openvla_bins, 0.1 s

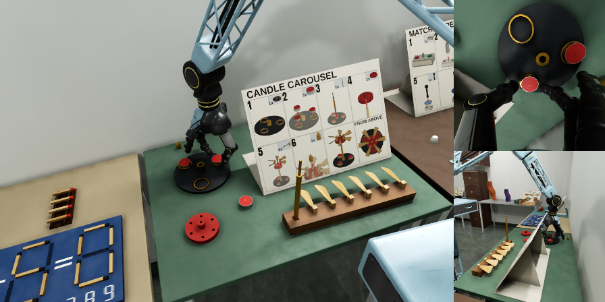R -32 8 934, 9 76 64, -79 -34 51, 41, tips 0 -33 176, 30 99 175, 0 31 178, -30 99 175. Camera 653, -10 -76 -64

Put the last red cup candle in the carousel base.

127 125 120 127 118 120 82 128 127 128 128 131 125 128 129 128 128 131 125
